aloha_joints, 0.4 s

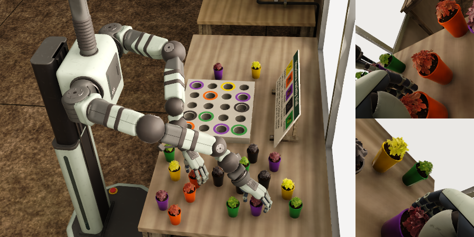R joints 97 27 44 57 34 3 -34, 681 -314 53, 0 -1 -100, 96 -26 0, 65, tips 13 1 105, 18 78 105, 3 78 105, -10 78 102. L joints 96 -19 62 76 39 16 -39, 449 -213 53, 0 1 -100, -71 70 0, 65, tips 13 0 105, 18 -78 106, 3 -78 105, -10 -78 102. Torso joints 743. Base. Camera 692 -1399 1370, -18 74 -65, 98 17 -8
[1.682, -0.327, 1.075, 1.320, 0.679, 0.286, -0.686, 0.81, 0.013, 0.000, 0.105, 0.018, -0.078, 0.106, 0.003, -0.078, 0.105, -0.010, -0.078, 0.102, 1.698, 0.470, 0.773, 0.993, 0.588, 0.056, -0.594, 0.80, 0.013, 0.001, 0.105, 0.018, 0.078, 0.105, 0.003, 0.078, 0.105, -0.010, 0.078, 0.102, 0.743, 0.000, 0.000, 0.000]

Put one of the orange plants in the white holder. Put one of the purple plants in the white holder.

[1.679, -0.330, 1.070, 1.313, 0.674, 0.285, -0.689, 0.78, 0.013, -0.002, 0.105, 0.018, -0.077, 0.106, 0.003, -0.075, 0.105, -0.010, -0.075, 0.102, 1.689, 0.465, 0.772, 0.983, 0.582, 0.054, -0.595, 0.75, 0.013, 0.003, 0.105, 0.018, 0.075, 0.105, 0.003, 0.075, 0.105, -0.010, 0.075, 0.102, 0.743, 0.000, 0.000, 0.000]
